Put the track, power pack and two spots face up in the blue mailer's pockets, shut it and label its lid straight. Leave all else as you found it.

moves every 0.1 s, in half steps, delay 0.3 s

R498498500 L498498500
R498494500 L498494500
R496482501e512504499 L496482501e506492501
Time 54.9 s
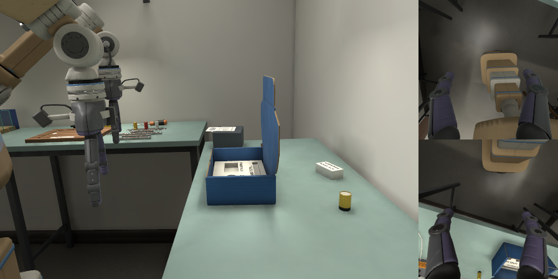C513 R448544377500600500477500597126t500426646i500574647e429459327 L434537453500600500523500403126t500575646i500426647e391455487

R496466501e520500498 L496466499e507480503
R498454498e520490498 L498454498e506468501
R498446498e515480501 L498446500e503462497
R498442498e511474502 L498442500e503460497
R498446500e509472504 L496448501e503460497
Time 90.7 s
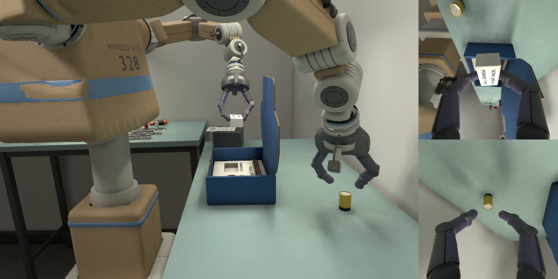C513 R567556392528587541417500556040t500472646i500528646e505469336 L518538476494586450600505496032t500526646i500477646e492459554

L482560424499502494500
L489550449
L494540473499500496500e520524471
L497526488
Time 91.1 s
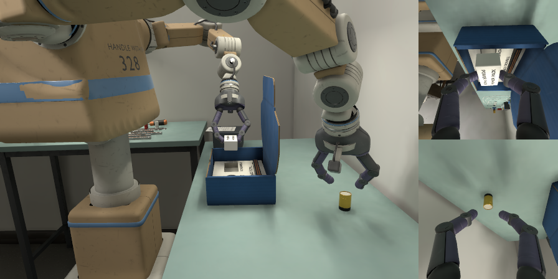C513 R567556392528587541417500556040t500472646i500528646e505469336 L513552456496586450600501493032t500526646i500477646e505466541

L497516497
hold
hold
hold
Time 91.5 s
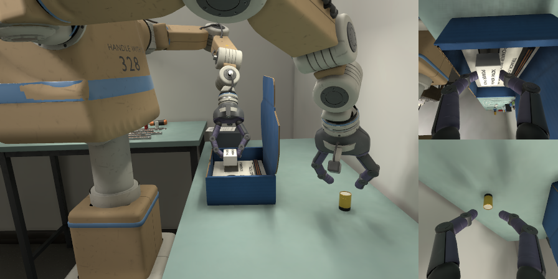C513 R567556392528587541417500556040t500472646i500528646e504469336 L513558454497586450600500493032t500526646i500477646e508470537

hold
hold
L500498498
L502500498
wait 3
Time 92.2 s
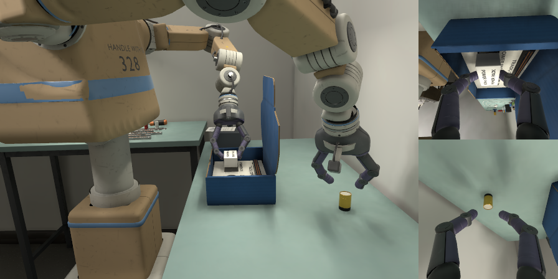C513 R567556392528587541417500556040t500472646i500528646e504469336 L514558454497586449600500493032t500526646i500477646e508471537

L497494497512502499500
L499492494522504497500
L499494494518502496500
L499496496508500498500
hold
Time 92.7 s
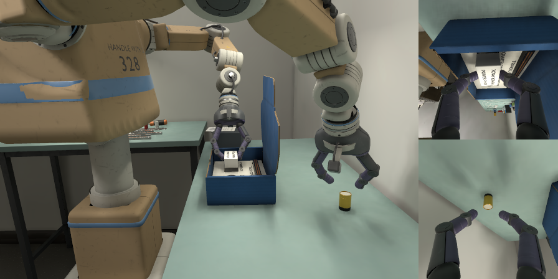C513 R567556392528587541417500556040t500472646i500528646e504469336 L514558454496589454600500492032t500526646i500477646e510468532

hold
hold
hold
L496496501492500500500
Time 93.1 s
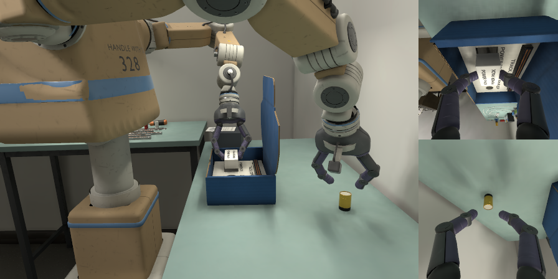C513 R567556392528587541417500556040t500472646i500528646e504469336 L514558453497591459600499492032t500526646i500477646e512467530

L495494503485498499500
L495494503488498501500
hold
L500498500498500500500
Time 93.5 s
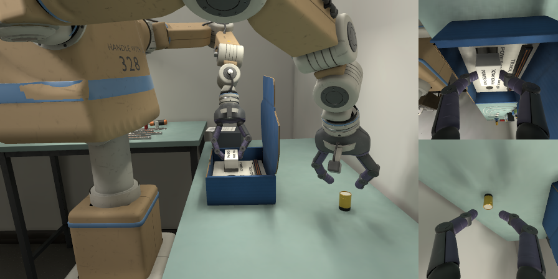C513 R567556392528587541417500556040t500472646i500528646e504469336 L514558453497590456600499492032t500526646i500477646e510469534

hold
hold
L496496499
hold
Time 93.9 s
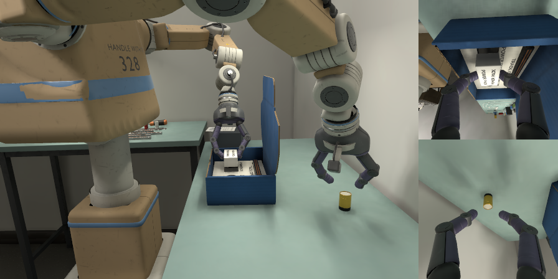C513 R567556392528587541417500556040t500472646i500528646e504469336 L514558454497588452600499493032t500526646i500477646e509470535

hold
L497498497514502497500
L497498495524502497500
L496496493520502498500
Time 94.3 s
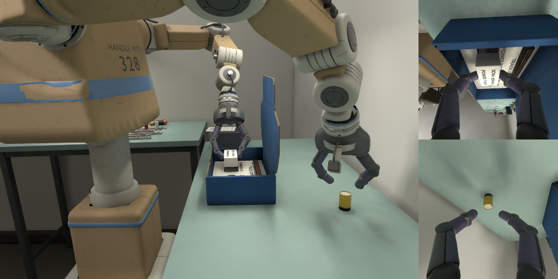C513 R567556392528587541417500556040t500472646i500528646e504469336 L513557454497588452600499493032t500526646i500477646e509470535

L497496497
Lt500483494i500523492
hold
hold
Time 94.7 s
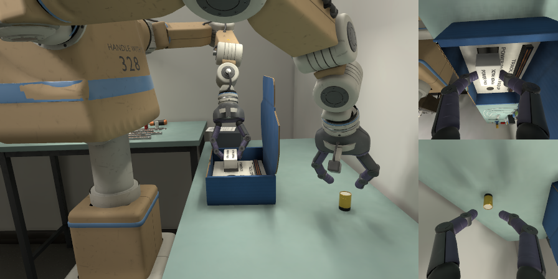C513 R567556392528587541417500556040t500472646i500528646e504469336 L513558453498593463600499491032t500526646i500477646e513466527

hold
L498498500
L498502502492500500500
L499506504484498501500
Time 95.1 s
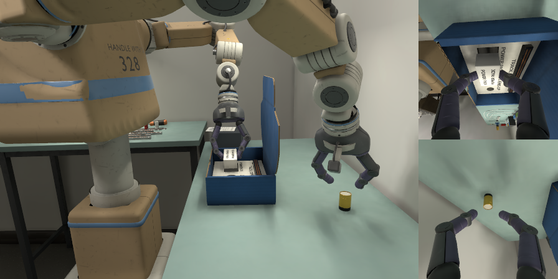C513 R567556392528587541417500556040t500472646i500528646e504469336 L513558453498593463600499491032t500525645i500476646e513466527

L499508506480498502500
L499508504482498502500
L498508502488500501500
L498510500
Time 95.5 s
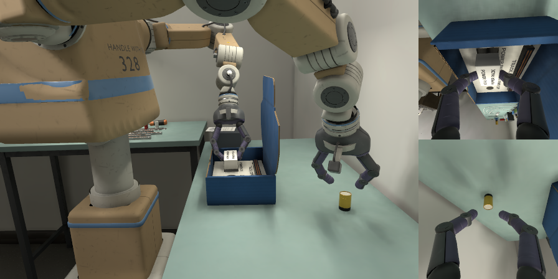C513 R567556392528587541417500556040t500472646i500528646e504469336 L513559454497589455600499492032t500525645i500476646e510470534

L498510498
L498510498
L498508498
L496508499
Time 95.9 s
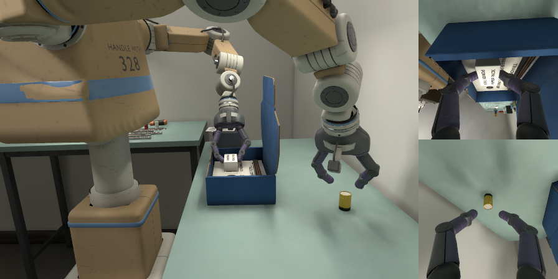C513 R567556392528587541417500556040t500472646i500528646e504469336 L514561454497587450600499492032t500525645i500476646e508473537

L496508499
L498506500
L498496500
hold
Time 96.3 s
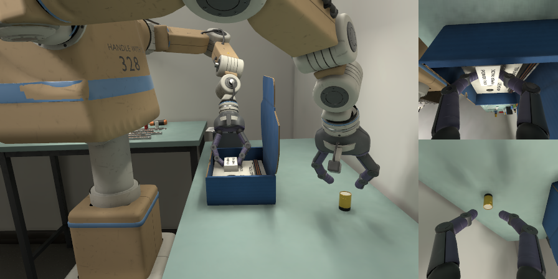C513 R567556392528587541417500556040t500472646i500528646e504469336 L513563454497586450600499492032t500525645i500477646e508475536

hold
hold
hold
hold
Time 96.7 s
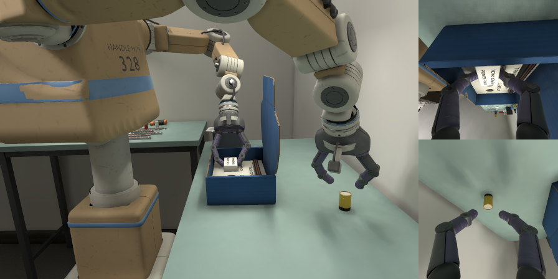C513 R567556392528587541417500556040t500472646i500528646e505469336 L513563454497587450600499492032t500525645i500476646e508475536

Lt500488497i500517495
Lt500496499i500505499
Lt500501500i500499500
Lt500503500i500497500
Lt500504500i500496500
hold
Lt500501500
L498498500t500499500
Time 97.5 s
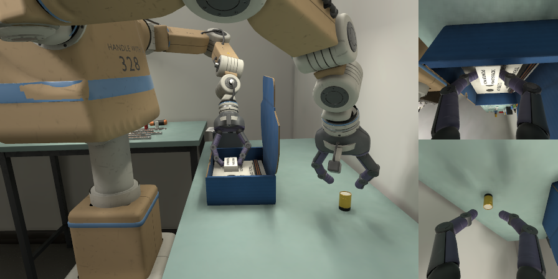C513 R567556392528587541417500556040t500472646i500528646e504469336 L513563454497587450600499492039t500529646i500474647e508475536

Li500498500
hold
L498496498i500498500
Li500497500
L498496498500500500500
L498490500
L498480502
L498464509500502500500i500498500
L496454519500506500500i500501500
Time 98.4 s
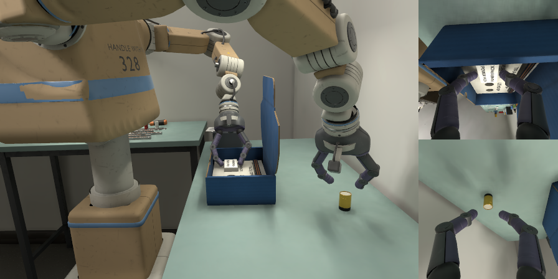C513 R567556392528587541417500556040t500472646i500528646e504469336 L514563454497587450600499492041t500529646i500472646e508474536

L495448542502512500500t500496500i500507499
L491448563506520499500t500500501i500501500
L486458587512530497500t500495499i500507498
L481472602516536497500t500502500i500498500
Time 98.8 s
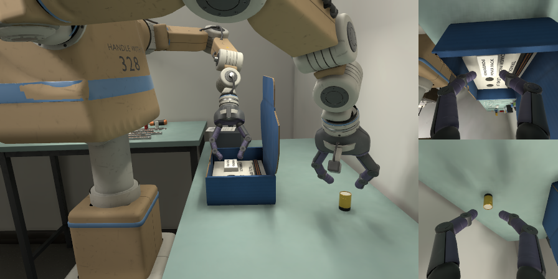C513 R567556392528587541417500556040t500472646i500528646e504469336 L513555458495587451599499488040t500528646i500471646e505469541

L479488609520540496500e466464532
L476500607521540493500i500497501
L477508601521536493500
L477516593519530494500
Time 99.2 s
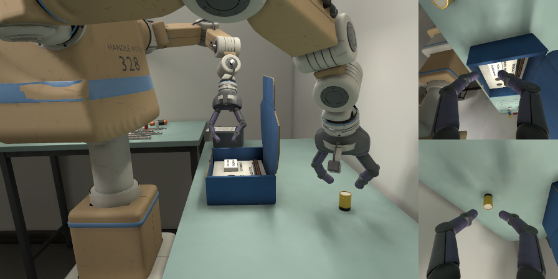C513 R567556392528587541417500556040t500472646i500528646e504469336 L510549475488590459595498469035t500526645i500474646e496461550

L482518569515522495500e481516518
L485518546511514496500
L490514521
L493510506504502499500
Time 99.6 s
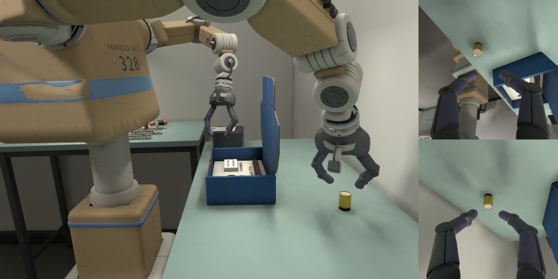C513 R567556392528587541417500556040t500472646i500528646e504469336 L506552497485596475584499446040t500528646i500472646e490461556

hold
hold
hold
R498504502 L497506497
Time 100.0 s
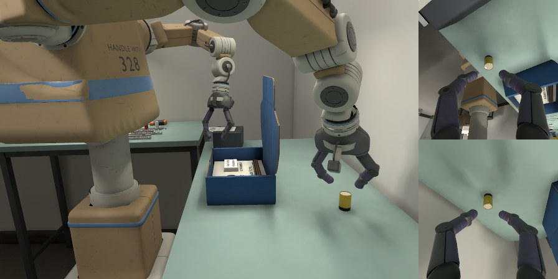C513 R567556392528587541417500556040t500472646i500528646e504470336 L505555500485596478583500444040t500528646i500472646e489463556

R503514505 L495516495
R506526511 L492530491500502500500
R509532514t500505500i500495500 L492538490t500496500i500504500
R507532515 L490538490
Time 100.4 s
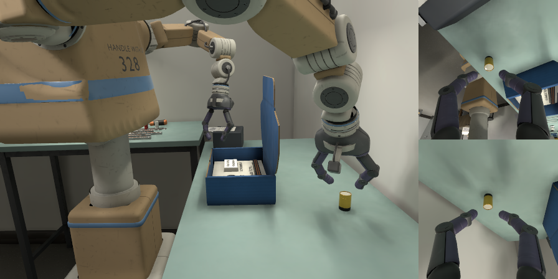C513 R568558393528587541417500556040t500472646i500528646e505471337 L504557500485597479583500444040t500528646i500472646e490464556

R507530513t500505500 L490534492t500496500i500504500
R504520509t500505500i500495500 L492522493t500496500i500504500e507522494
R501510506t500505500i500495500 L497514495500500498500t500496500i500504500e502520498
R498504500t500505500 L497504497t500496500i500504500
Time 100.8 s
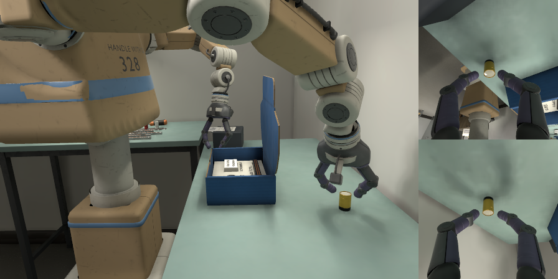C513 R570565396528587541417500556030t500477646i500523646e506476343 L503565498485596479582501443032t500524646i500476646e493468554

Rt500505500i500495500 L497500497t500496500i500504500
Rt500505500i500495500 Lt500496500i500504500
Rt500503499i500495499 Lt500496500i500504500
Rt500509496i500486495 Lt500501500i500500501
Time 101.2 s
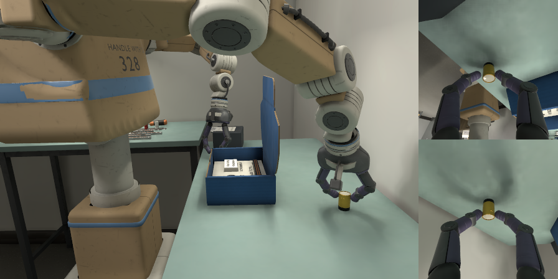C513 R571567397528587541417500556021t500481646i500520647e506478345 L503567498485597478582500443024t500520646i500480646e493471554

Rt500515493i500478490 Lt500495498i500509497
R498494498t500516493i500476489 L498496498t500489496i500518493
R498482498t500516493i500476489 L498490498t500484493i500524489
R498468498 L497480497i500522490
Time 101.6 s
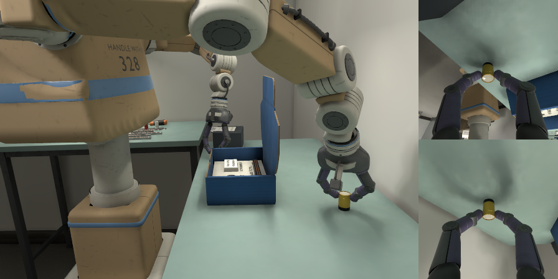C513 R571567397528587541417500556018t500483646i500518646e506478345 L503567498485597478582500443021t500519646i500481647e493471554

R497460497 L500464492502498500500t500484493i500522490
R497462497 L502450483
R496474499 L510436463500494500500t500485494
R496488499 L516428443500488500500i500523490
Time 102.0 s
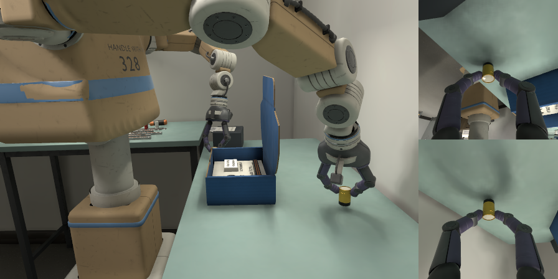C513 R571562397528587541417500556017t500484646i500518646e506475343 L503564497485597479583500444018t500517645i500483646e492469554

L522430424500482500500
L525436409500476500500
L525450396500470500500
L521468389500466500500e559476412
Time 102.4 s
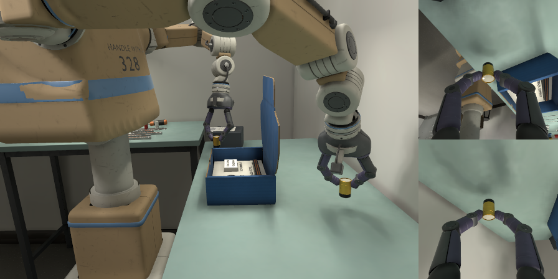C513 R571559397528587541417500556017t500484646i500518646e506473343 L506550487488597478587500450018t500517645i500483646e498462549

L516490384498464500500e557490402
L510506383498466500500e552502401
L504520385498470500500
L498528388498476500500
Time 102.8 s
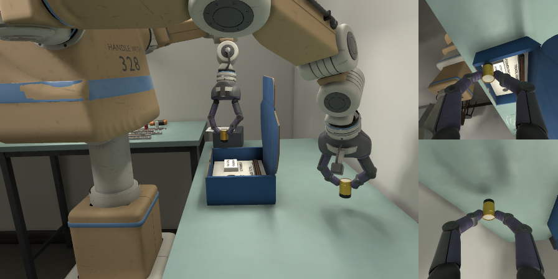C513 R571559397528587541417500556017t500484646i500518646e506473343 L512544465493597476596500471018t500517645i500483646e509457532

L495534403500482498500
L496536423500486498500
L495534450
L496528474498496498500
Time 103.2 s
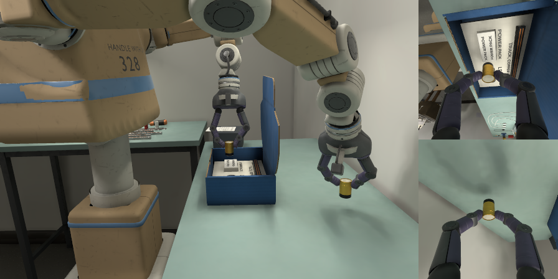C513 R571559397528587541417500556017t500484646i500518646e506473343 L512549442496597475599501488018t500517645i500483646e518462510

L498520490
L498514498
hold
hold
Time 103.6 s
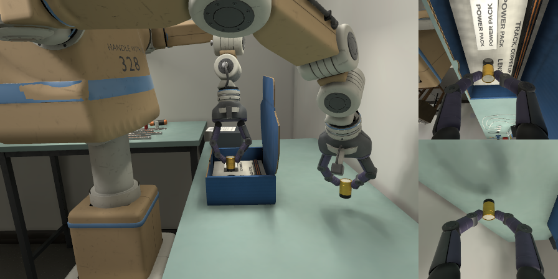C513 R571559397528587541417500556017t500484646i500518646e506473342 L512556435498597474600500492018t500517645i500483646e519467502

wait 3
R497496503 L497498503
hold
hold
L498498502
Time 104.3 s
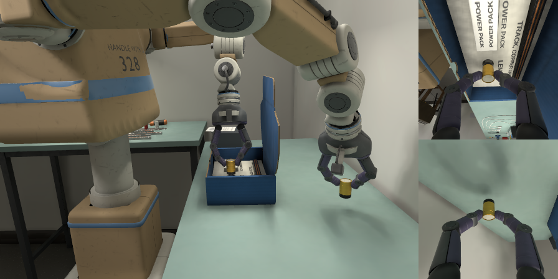C513 R571559397528587541417500556017t500484646i500518646e506473343 L512557435498597474600500492018t500517645i500483646e519468502

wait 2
L498500500
L498506500498498500500
L496508501
L496510501
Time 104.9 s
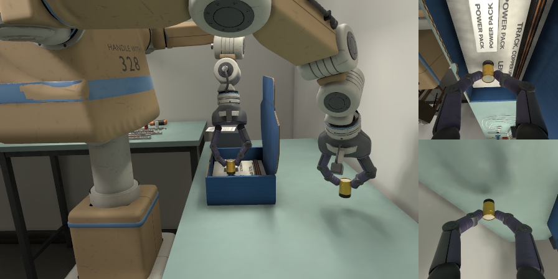C513 R571559397528587541417500556017t500484646i500518646e506473343 L512557435498597474600500492018t500517645i500483646e519468502

L498510500
L498510500
L498508500
L498508500
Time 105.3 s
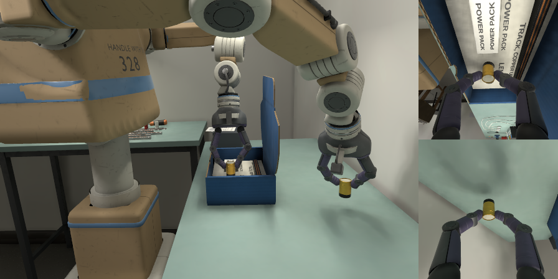C513 R571559397528587541417500556017t500484646i500518646e506473343 L512559435498596473600500493018t500517645i500483646e519470503

L498510500
L497510503
L498510502
L498506500
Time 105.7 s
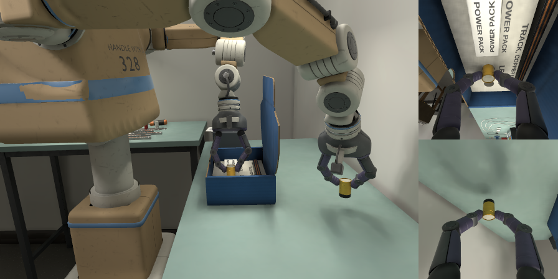C513 R571559397528587541417500556017t500484646i500518646e506473343 L512562435498596473600500493018t500517645i500483646e519472503

hold
L498498500
hold
hold
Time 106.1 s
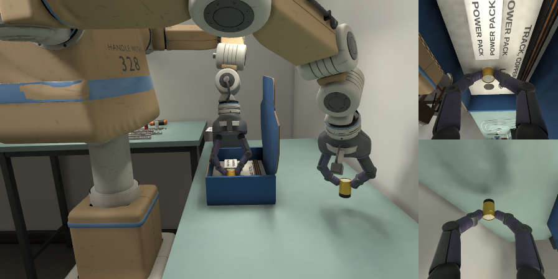C513 R571559397528587541417500556017t500484646i500518646e506473343 L512563435498596473600500493018t500517645i500483646e519473503

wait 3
R484488493500496500500 Lt500491497i500514495
R470480484500490500500 Lt500498499i500503499
R449468470500482500500 L496496501t500502500i500498500
R428460460500474500500 Lt500504500i500496500
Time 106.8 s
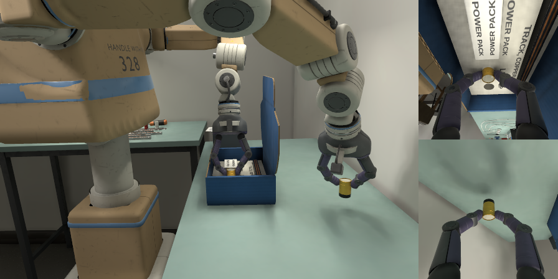C513 R570558397528587541417500555017t500484646i500518646e506472342 L512563435498596473600500493018t500517645i500483646e519473503

R409454448500468500500
R398454442500466500500 L498496500
R393458439500464502500 L498488500t500502500i500498500
R393464441500464502500e446466432 L498474502
